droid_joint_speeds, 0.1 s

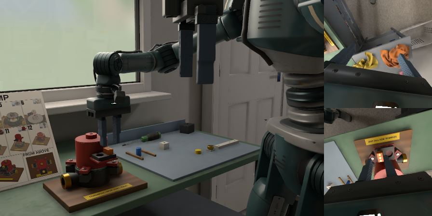R joints 60 28 -73 87 63 -91 111, 486 -126 155, 0 -2 -100, 83 56 -1, 30. L joints 102 72 -90 127 100 -97 56, 345 282 365, 0 0 -100, 0 100 0, 110. Torso joints 492. Base. Camera 451 739 393, -12 -98 -17, -99 13 0

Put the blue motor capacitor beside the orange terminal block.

[-0.09, 0.64, 0.08, 0.63, 0.19, 0.03, -0.66, 0.73, 0.00, -0.01, 0.00, 0.00, 0.00, 0.00, 0.01, 0.00, 0.000, 0.000, 0.000, 0.00]
